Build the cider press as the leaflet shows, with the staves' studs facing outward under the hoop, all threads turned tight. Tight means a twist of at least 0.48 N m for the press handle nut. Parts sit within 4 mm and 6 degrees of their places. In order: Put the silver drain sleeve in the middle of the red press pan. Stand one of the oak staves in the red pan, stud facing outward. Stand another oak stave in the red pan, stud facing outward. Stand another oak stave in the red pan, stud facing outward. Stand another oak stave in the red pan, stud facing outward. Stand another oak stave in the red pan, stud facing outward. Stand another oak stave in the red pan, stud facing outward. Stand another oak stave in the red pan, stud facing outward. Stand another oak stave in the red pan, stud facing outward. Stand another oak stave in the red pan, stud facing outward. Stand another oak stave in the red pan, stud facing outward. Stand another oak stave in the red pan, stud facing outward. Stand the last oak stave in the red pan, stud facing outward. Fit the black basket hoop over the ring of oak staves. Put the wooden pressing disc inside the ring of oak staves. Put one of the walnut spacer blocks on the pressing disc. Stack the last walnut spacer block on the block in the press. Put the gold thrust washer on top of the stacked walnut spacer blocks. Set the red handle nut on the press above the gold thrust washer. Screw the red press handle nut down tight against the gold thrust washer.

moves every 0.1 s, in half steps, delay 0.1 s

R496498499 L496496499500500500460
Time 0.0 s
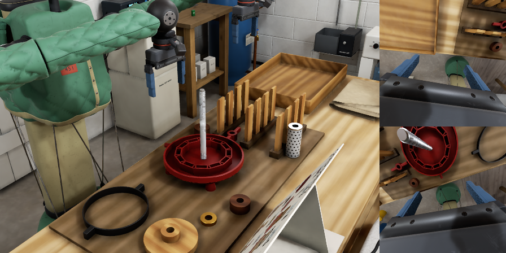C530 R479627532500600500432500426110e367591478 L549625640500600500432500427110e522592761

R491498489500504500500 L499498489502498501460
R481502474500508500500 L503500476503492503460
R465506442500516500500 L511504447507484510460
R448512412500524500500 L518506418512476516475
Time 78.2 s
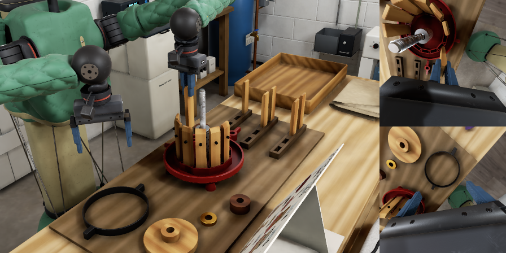C530 R443637469500600500402500481110e318603470 L493634536500600501419500559011e531575657

L485546485e500528465
L497542497
L498526501
L499510502
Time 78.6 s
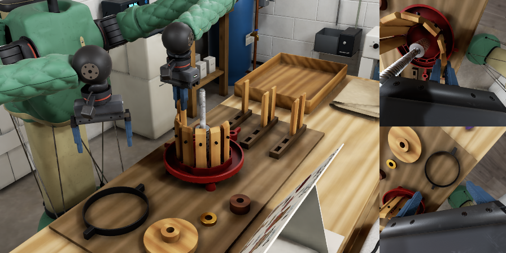C530 R443637469500600500402500481110e318603470 L489643531500600500419500559011e530578651

hold
L499496504
L499496504
hold
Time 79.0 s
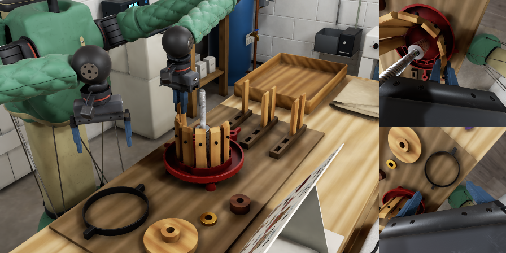C530 R443637469500600500402500481110e318603470 L489645531500600500419500559011e531579650

hold
L501496504
L502496507
hold
hold
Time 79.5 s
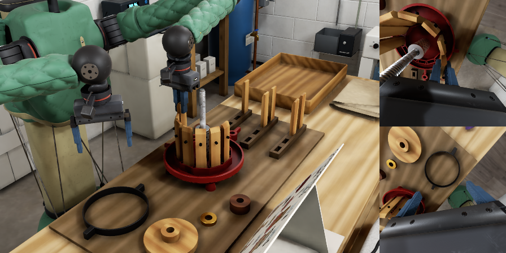C530 R443637469500600500402500481110e318603470 L489644531500600500419500559011e531579651

hold
L499500502
L498504501
L498508501
L499508502
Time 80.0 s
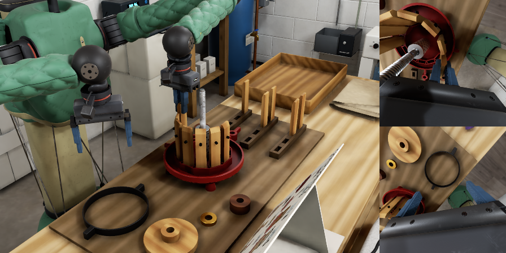C530 R443637469500600500402500481110e318603470 L489645531500600500419500559011e531579650

L499508502
L499508504
L499510504
L501510504
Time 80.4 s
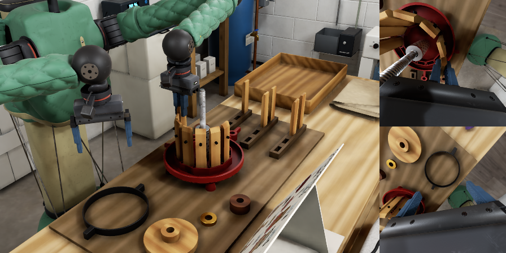C530 R443637469500600500402500481110e318603470 L489648531500600500419500559011e531581650

L501508504
L501508504
L499510502
L499510502e498508485
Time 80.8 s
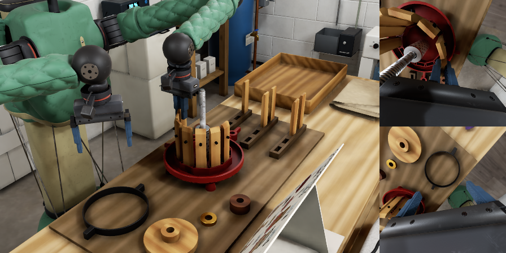C530 R443637469500600500402500481110e318603470 L489650531500600500419500559011e532582650

L499506504
hold
hold
hold
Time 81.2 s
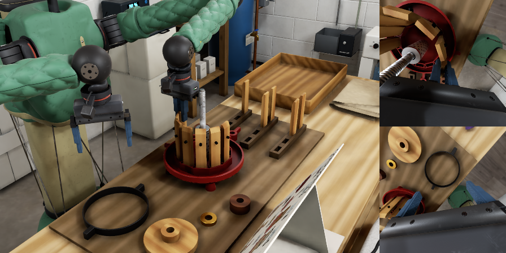C530 R443637469500600500402500481110e318602470 L489652531500600500419500559011e532582650

L501500502500500500516
hold
hold
hold
L499494502500500500500
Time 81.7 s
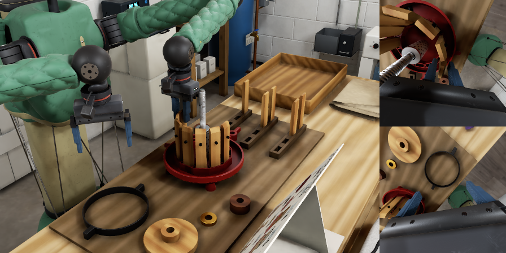C530 R443637469500600500402500481110e318603470 L489652531500600500419500559027e532582650

L499480504
L499462504
L502446507
L511440512e495484503
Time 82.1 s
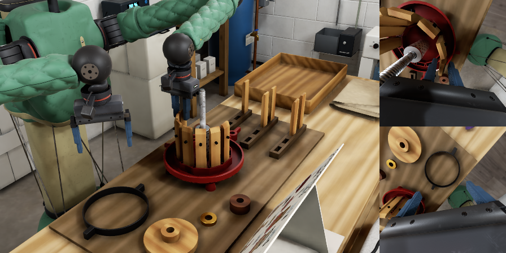C530 R443637469500600500402500481110e318603470 L489649531500600500419500559027e532581650

L538452526e503490524
L564470544500500500503e514504544
L592492562e526524562
L605500568e528528570
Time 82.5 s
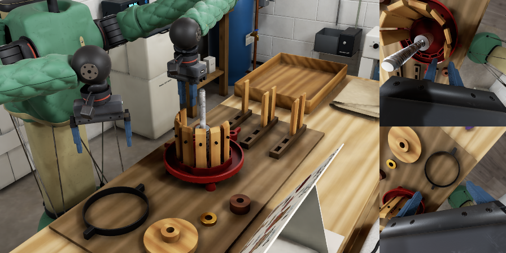C530 R443637469500600500402500481110e318603470 L496640536500600500419500559027e533578658

L612506574e526530574
L610508573e523530573
L612510574e520532568
L610510571e516532561
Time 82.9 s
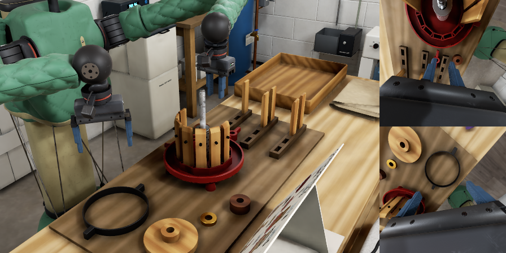C530 R443637469500600500402500481110e318603470 L519641550499600500419500559030e538582676

L609510571e512530558
L610510573e511530557
L605510570e509528548
L601508567e507526542
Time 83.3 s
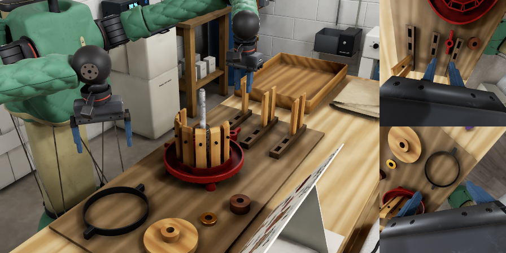C530 R443637469500600500402500481110e318603470 L542644564499600500419500559030e541588692

L575514551
L550518535
L526522518
L508520507
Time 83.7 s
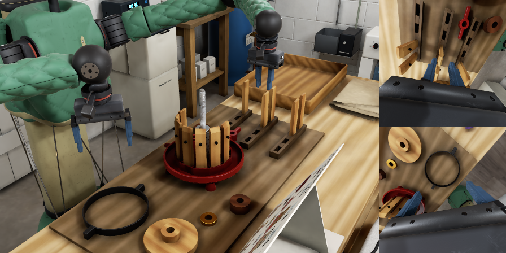C530 R443637469500600500402500481110e318603470 L560648576499600500419500559030e542593702

L499514502
hold
hold
hold
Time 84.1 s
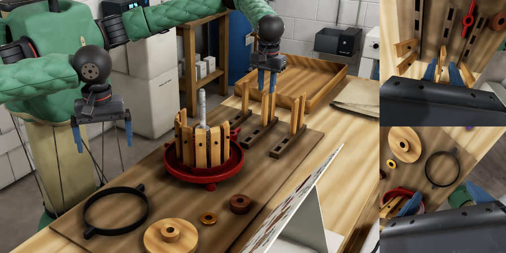C530 R443637469500600500402500481110e318603470 L561651576500600500419500559030e542594702

hold
hold
L496498499
hold
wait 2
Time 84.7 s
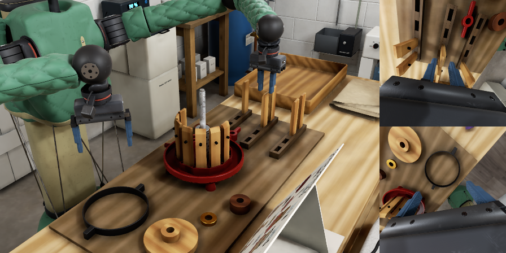C530 R443637469500600500402500481110e318603470 L560651576500600500419500559030e542594702

L498506501
L498518501
L498530501e504510480
L498536501
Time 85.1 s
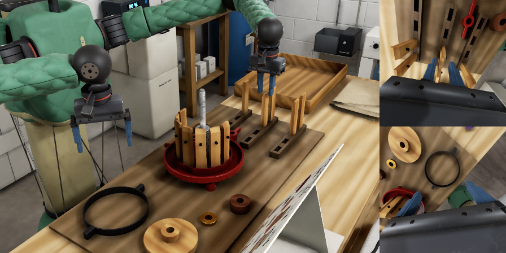C530 R443637469500600500402500481110e318603470 L560655576500600500419500559030e542595702

L498532501
L498524501500500500470
L498512501
hold
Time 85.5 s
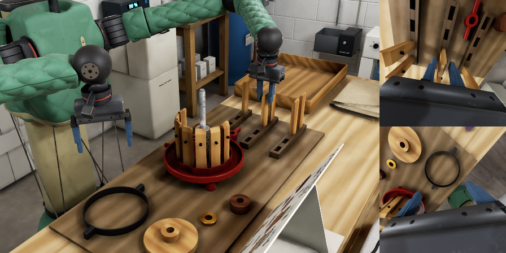C530 R443637469500600500402500481110e318603470 L560660575500600500419500559020e543597701

hold
L499496502
hold
L499494502
L498480501
L496460501
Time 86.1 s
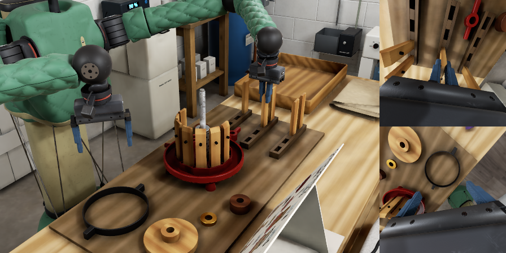C530 R443637469500600500402500481110e318603470 L560659575500600500419500559011e543597701

L488438497e497480480
L478426489500504500500e495472474
L452434472500512500500e495472459
L425452457500518500500e497480447
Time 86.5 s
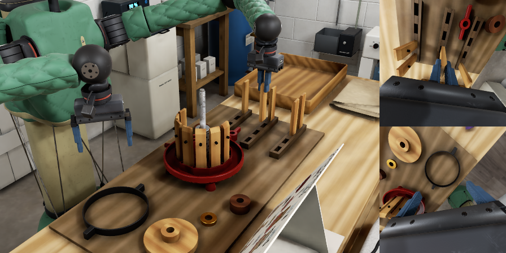C530 R443637470500600500402500481110e318603470 L555646572500600500421500562011e542591699

L407466446500522500500e496480434
L395470438500524500500e495482424
L390472435500526500500e493482417
L391474437500526500500e491484416
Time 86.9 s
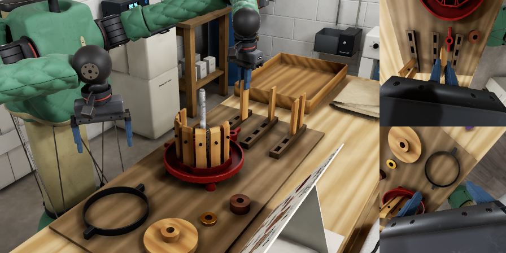C530 R443637469500600500402500481110e318603470 L537641562500600500431500573011e540587690

L392474440499524502500e489484416
L391474439499526502500e486486411
L391474437499526502500e482486405
L398478441500524500500e481490409
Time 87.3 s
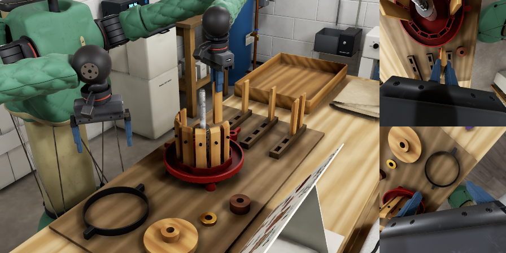C530 R443637469500600500402500481110e318603470 L512635547500600501448499585011e537581671

L414494450500520500500e483498420
L437512465498514499500e489510438
L462534481498510501500e498524458
L483546495e503530470
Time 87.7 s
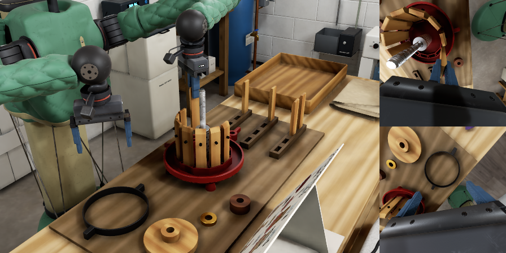C530 R443637469500600500402500481110e318603470 L497638538500600500458500591011e534581659

L496540501e504524480
L497524503500500500500e503520484
L497508503
hold
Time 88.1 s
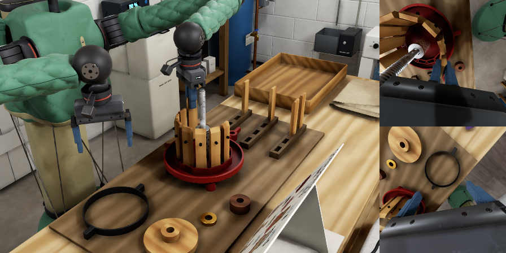C530 R443637469500600500402500481110e318603470 L496644537500600500459500591011e535583658

hold
L501498502
hold
hold
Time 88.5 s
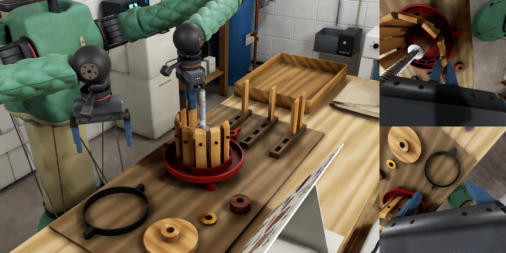C530 R443637469500600500402500481110e318603470 L496645537500600501459499591011e535583658

L501496504
L503496505
hold
hold
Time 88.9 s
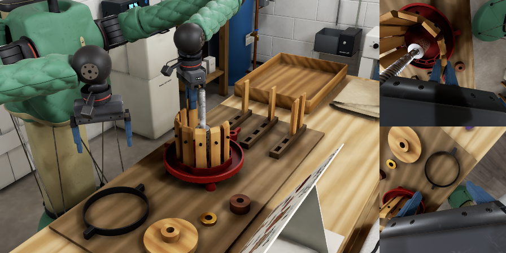C530 R443637469500600500402500481110e318603470 L497645538500600500459499591011e535583658

hold
L499500504
L497504503
L497508503
L499508504
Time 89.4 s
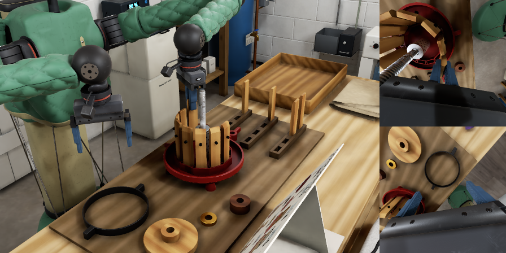C530 R443637469500600500402500481110e318603470 L496646538500600501459499591011e535584658

L499508504
L499508502
L499508502
L499508502
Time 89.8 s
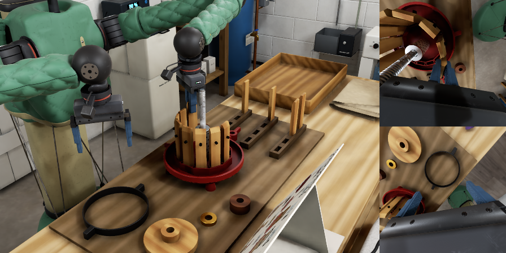C530 R443637469500600500402500481110e318603470 L496648538500600501459499591011e535585658

L499508504
L501510504
L501510504
L499508504
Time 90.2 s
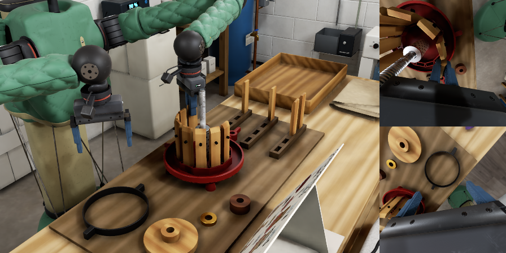C530 R443637469500600500402500481110e318603470 L496651538500600500459500591011e536587658

L499506504
hold
hold
L499500502500500500516
hold
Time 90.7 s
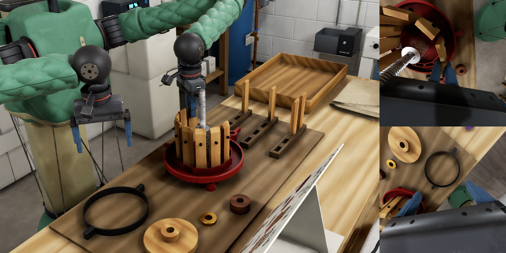C530 R443637469500600500402500481110e318603470 L496652538500600500459500591011e536587658

hold
hold
L499486504e496496491
L499468504
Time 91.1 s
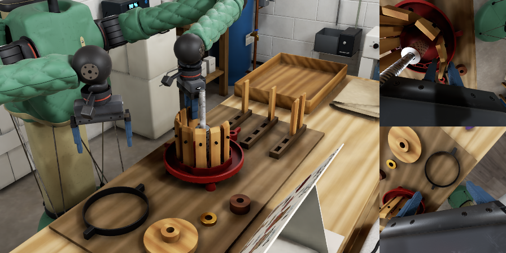C530 R443637469500600500402500481110e318603470 L496652537500600501459499591027e536588657

L503450505
L511442505
L532444511500494500500
L565464521500488500500e504496522
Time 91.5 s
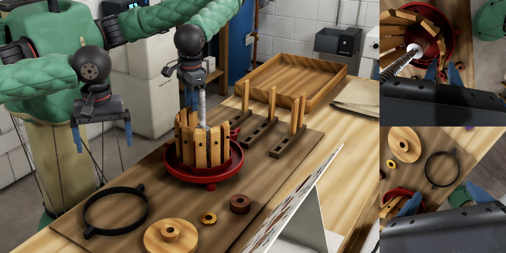C530 R443637469500600500402500481110e318603470 L498642538500600501459500591027e535583660

L596486528500484500503e510506532
L617498534500480500500e515520535
L631506538500478500500e516526538
L629508537498478499500e514526531
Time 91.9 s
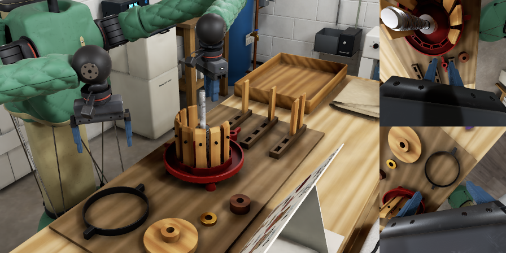C530 R443637469500600500402500481110e318603470 L519640543499600501447499585030e538584670

L629508537499476498500e513526529
L627508537501476498500e511526520
L629510537500478500500e509524513
L631510536500478500500e507522506
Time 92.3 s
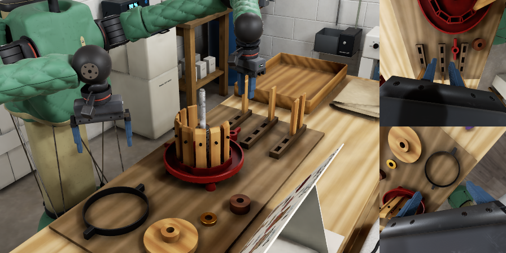C530 R443637469500600500402500481110e318603470 L543642550500600500435499576030e540587677

L629510537499478498500
L627508537499478498500
L606510531499482498500e504522485
L581514523501486498500
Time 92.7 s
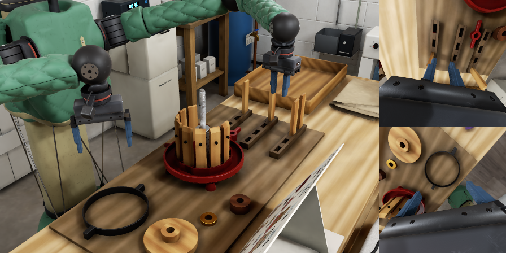C530 R443637469500600500402500481110e318603470 L574645557499600500423500563030e541592681

L550518514501490498500
L521522508
L503520503
hold
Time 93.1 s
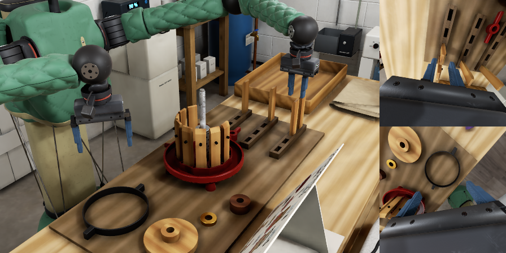C530 R443637469500600500402500481110e318603470 L583649560500600500419500559030e542594681

hold
hold
hold
hold
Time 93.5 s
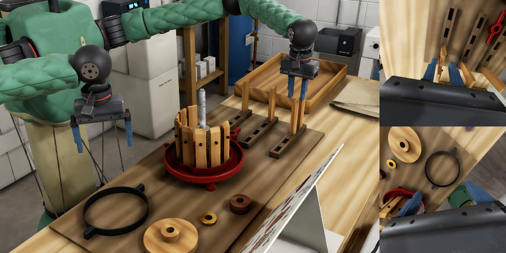C530 R443637469500600500402500481110e318603470 L583651560500600500419500559030e542595681

L498498501
hold
L498496501
hold
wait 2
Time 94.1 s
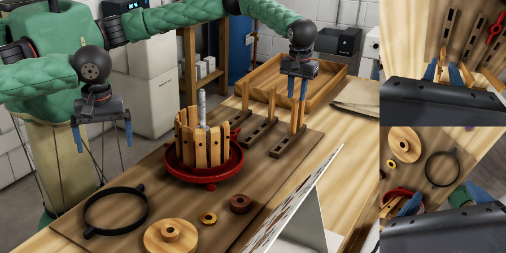C530 R443637469500600500402500481110e318603470 L583650560500600500419500559030e542595681

L497508503
L497520503
L499532502
L499536502e503522482
L499534502e502516478
